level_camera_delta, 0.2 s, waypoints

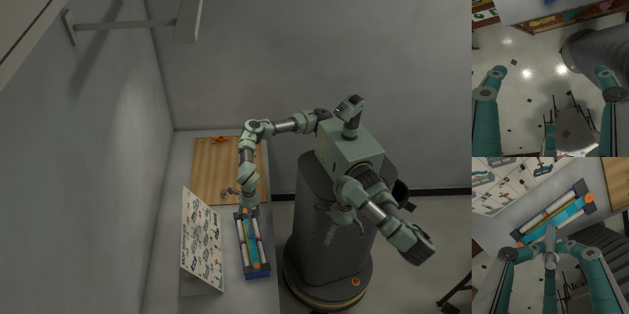R -18 1360 1000, -1 100 1, 83 0 55, 20, tips 0 -18 146, 16 10 146, -15 8 146. L 312 1221 811, 0 100 0, -30 0 95, 142, tips 0 82 147, 71 -41 147, -71 -41 147. Base. Camera 1624, -4 71 71, 100 6 0

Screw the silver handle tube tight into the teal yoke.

R501500501499574501485t500507497i491495495m508497497 L500500501 B500500500
